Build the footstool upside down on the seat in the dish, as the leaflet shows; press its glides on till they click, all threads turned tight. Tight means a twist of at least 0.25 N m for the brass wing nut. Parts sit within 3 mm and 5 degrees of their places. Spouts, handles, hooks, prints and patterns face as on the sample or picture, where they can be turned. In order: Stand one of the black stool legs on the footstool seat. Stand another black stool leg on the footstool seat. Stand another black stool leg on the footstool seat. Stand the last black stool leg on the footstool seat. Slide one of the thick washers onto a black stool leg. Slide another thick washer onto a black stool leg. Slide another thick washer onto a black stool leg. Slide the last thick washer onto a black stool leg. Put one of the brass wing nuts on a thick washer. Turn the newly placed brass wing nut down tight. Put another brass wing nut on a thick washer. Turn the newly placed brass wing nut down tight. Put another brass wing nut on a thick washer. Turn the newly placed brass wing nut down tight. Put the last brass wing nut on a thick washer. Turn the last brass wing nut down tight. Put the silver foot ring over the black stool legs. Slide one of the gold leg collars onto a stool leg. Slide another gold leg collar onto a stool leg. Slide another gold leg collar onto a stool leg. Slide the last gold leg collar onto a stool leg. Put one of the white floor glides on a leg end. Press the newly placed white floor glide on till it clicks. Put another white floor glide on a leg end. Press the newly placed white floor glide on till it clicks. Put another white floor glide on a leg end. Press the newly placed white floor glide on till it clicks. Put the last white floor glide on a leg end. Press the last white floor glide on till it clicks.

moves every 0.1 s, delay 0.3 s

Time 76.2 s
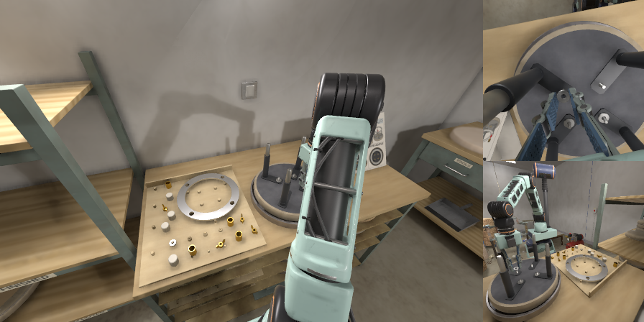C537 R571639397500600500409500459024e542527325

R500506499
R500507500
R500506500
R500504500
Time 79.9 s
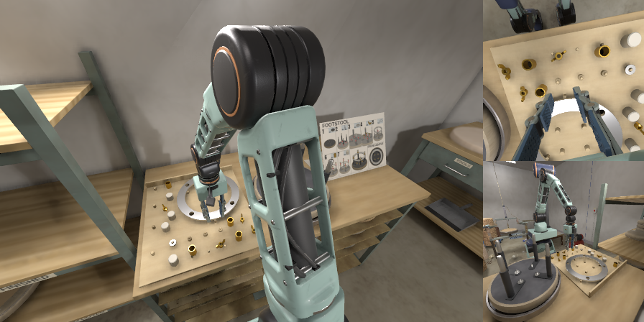C537 R476643358501600501409501459042e505512302

R458510481
R465508485
R474506489
R484504493
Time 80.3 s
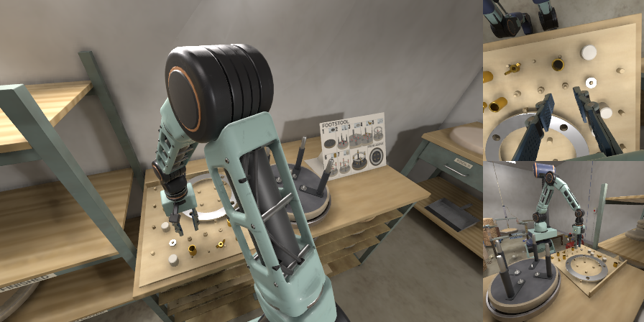C537 R450649346501600500409501459042e493516303

R493502497
R497501499
R499500500
hold
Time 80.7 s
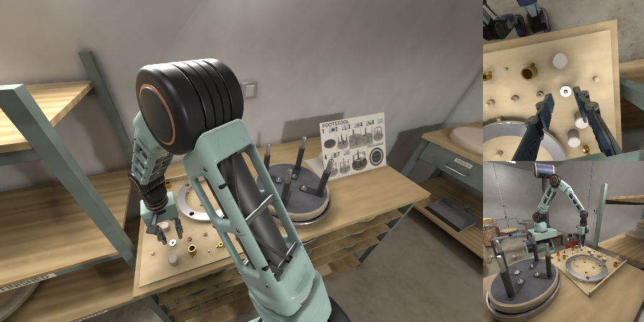C537 R438652341501600500409501459042e486519302

hold
hold
R500506501
R500512502
R500514501
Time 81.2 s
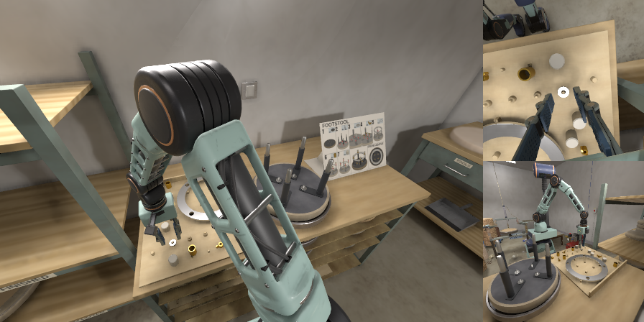C537 R438652341500600500409500459042e486519302

R500512500
R500509500
R500506500
R500503500
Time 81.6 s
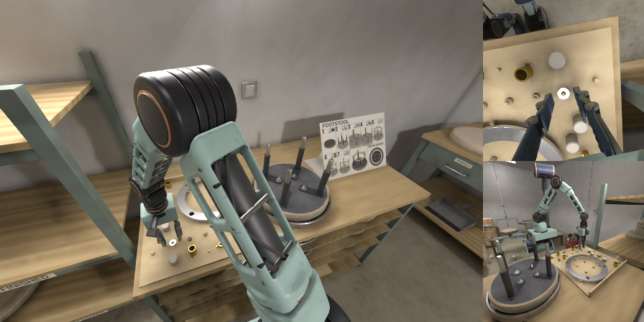C537 R438656341500600500409500459042e484521304

hold
hold
R500500500501500500460
R500500500500500500460
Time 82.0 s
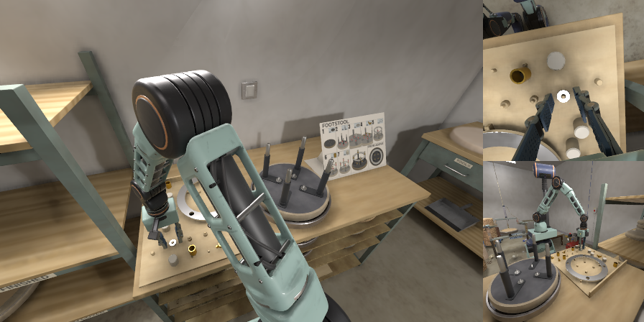C537 R437659341500600500409500459042e482522305

R500499500500500500460
hold
R500500500
hold
